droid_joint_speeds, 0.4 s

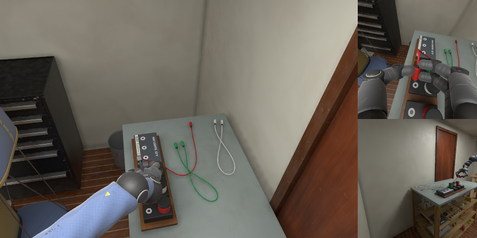R joints 100 68 -100 105 -51 43 138, 725 -284 203, -2 79 -62, 100 7 5, 6, tips 0 -17 158, 15 11 159, -15 13 160. Torso joints 659. Base. Camera 690 -934 1056, 20 71 -67, 97 -24 3

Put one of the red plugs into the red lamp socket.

[-0.41, 0.55, 0.16, 0.46, 0.87, -0.66, 0.72, 1.00, 0.000, 0.000, 0.000, 0.000, 0.000, 0.000, 0.000, 0.000, 0.000, 0.000, 0.000, 0.000, 0.000]
